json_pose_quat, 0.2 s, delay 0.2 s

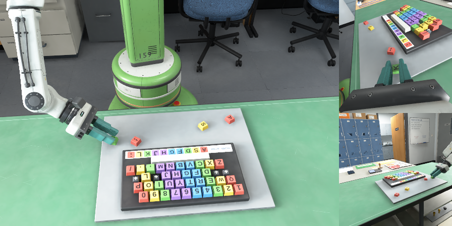R 695 -247 37, 38 75 -55, 89 -45 0, 21. Base. Camera 1290 -223 722, -67 18 -72, 26 97 0
{"arm": {"position": [0.695, -0.247, 0.037], "rotation": [0.251, -0.750, -0.459, -0.405], "gripper": 0.021}, "base": [0.000, 0.000, 0.000]}

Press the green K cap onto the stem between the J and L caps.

{"arm": {"position": [0.701, -0.243, 0.061], "rotation": [0.226, -0.774, -0.426, -0.411], "gripper": 0.015}}
